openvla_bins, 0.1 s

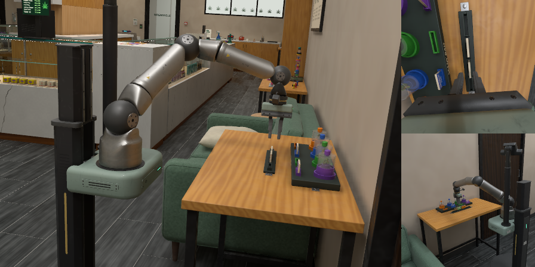R 278 8 1616, -7 98 17, -98 -10 17, 22. Base. Camera 488, 6 -97 -25

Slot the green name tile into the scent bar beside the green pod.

127 132 129 128 128 128 50 128 128 128
